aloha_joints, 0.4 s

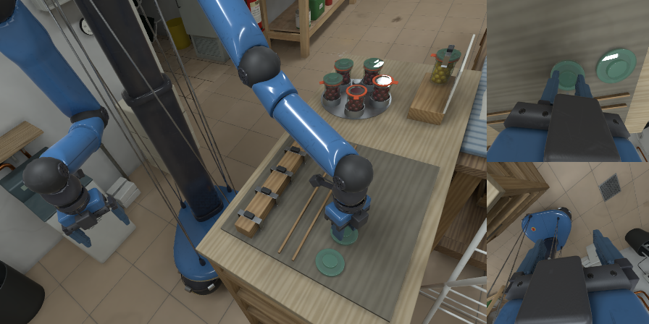R joints 17 -16 128 0 -112 -17, 315 -288 135, 0 0 -100, 0 -100 0, 94. L joints 1 38 38 0 -75 0, 631 225 32, 0 0 -100, 2 -100 0, 34. Torso joints 830. Base. Camera 871 -75 719, -65 23 -73, 51 84 -19
[0.017, 0.662, 0.656, 0.001, -1.316, -0.001, 0.36, 0.299, -0.277, 2.226, 0.001, -1.947, -0.298, 1.00, 0.830, 0.000, 0.000, 0.000]

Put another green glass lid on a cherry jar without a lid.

[0.027, 0.612, 0.802, 0.001, -1.412, -0.002, 0.00, 0.299, -0.279, 2.228, 0.001, -1.947, -0.298, 1.00, 0.830, 0.000, 0.000, 0.000]
